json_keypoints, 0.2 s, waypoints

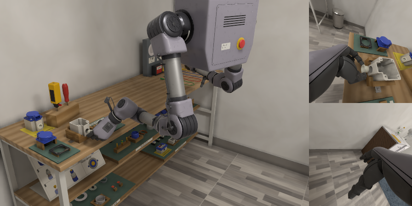R 392 -467 872, 4 -2 -100, -50 -87 0, 96, tips 15 -12 123, 26 105 124, 5 106 125, -16 106 122, -40 102 103. L 346 398 829, 80 12 -58, 40 -84 37, 12, tips 15 -28 124, 22 -66 125, 5 -44 70, -11 -40 63, -27 -38 56. Base. Camera -721 856 1455, 73 -56 -39, -61 -79 1
{"right": {"points": [386.9, -463.7, 991.8, 420.8, -416.3, 871.9, 363.1, -516.9, 871.9], "thumb": [15.0, -12.0, 123.1], "index": [25.9, 105.4, 124.4], "middle": [5.0, 106.3, 125.3], "ring": [-16.1, 106.2, 121.7], "little": [-39.7, 102.0, 103.2]}, "left": {"points": [249.5, 383.9, 899.3, 352.2, 384.8, 835.2, 339.6, 411.6, 823.3], "thumb": [14.9, -27.6, 124.1], "index": [22.1, -65.6, 125.2], "middle": [5.0, -43.6, 70.3], "ring": [-11.4, -40.1, 62.5], "little": [-27.3, -38.4, 56.3]}, "base": [0.0, 0.0, 0.000]}

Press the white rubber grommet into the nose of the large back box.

{"right": {"points": [386.7, -463.7, 991.8, 420.7, -416.3, 871.9, 363.0, -517.0, 871.9]}, "left": {"points": [253.1, 384.0, 899.9, 355.1, 386.1, 835.1, 343.8, 410.2, 824.4], "thumb": [15.9, -29.7, 123.2], "index": [22.2, -63.7, 124.7], "middle": [5.0, -43.6, 70.6], "ring": [-11.3, -40.1, 62.4], "little": [-27.0, -38.5, 56.3]}}
